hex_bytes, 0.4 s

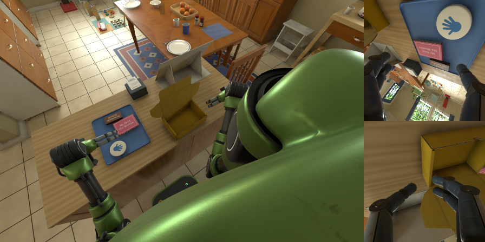R 176 671 497, -50 84 21, -73 -28 -63, 27, tips 0 -22 145, 12 22 146, -12 22 146. L -377 646 251, 23 75 62, -87 44 -22, 118, tips 0 68 146, 12 -67 147, -12 -67 147. Base. Head -34 61. Camera 1641, 0 88 48, 100 0 0

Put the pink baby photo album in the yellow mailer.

8038017FC800800800C8C8008008008008008008008008007297BE9BC8189A7B2D111800800800800800800800800800800800800800800
